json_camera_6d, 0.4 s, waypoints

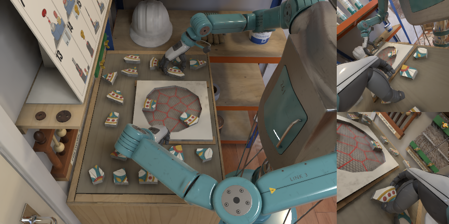R 23 -177 1170, -1 62 79, -97 19 -16, 50, tips 15 13 124, 22 79 125, 4 78 125. L -23 123 884, 9 64 76, -33 74 -59, 57, tips 15 -11 124, 21 -83 125, 4 -83 126. Base. Camera 842, 1 -62 -79
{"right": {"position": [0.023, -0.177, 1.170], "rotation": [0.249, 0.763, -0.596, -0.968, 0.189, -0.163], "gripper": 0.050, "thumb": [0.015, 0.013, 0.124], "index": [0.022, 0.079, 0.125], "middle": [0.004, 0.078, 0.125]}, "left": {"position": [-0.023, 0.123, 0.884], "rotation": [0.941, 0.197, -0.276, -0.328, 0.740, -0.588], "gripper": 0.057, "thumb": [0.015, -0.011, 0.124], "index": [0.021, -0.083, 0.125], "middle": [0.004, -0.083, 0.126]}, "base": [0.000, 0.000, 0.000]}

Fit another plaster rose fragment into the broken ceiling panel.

{"right": {"position": [0.023, -0.192, 1.150], "rotation": [0.252, 0.765, -0.593, -0.968, 0.191, -0.165], "gripper": 0.035, "thumb": [0.015, 0.021, 0.124], "index": [0.021, 0.074, 0.125], "middle": [0.004, 0.074, 0.124]}, "left": {"position": [-0.065, 0.182, 0.852], "rotation": [0.972, 0.189, -0.143, -0.237, 0.762, -0.603], "gripper": 0.058, "thumb": [0.015, -0.010, 0.124], "index": [0.021, -0.083, 0.125], "middle": [0.004, -0.084, 0.126]}, "base": [0.000, -0.001, 0.000]}
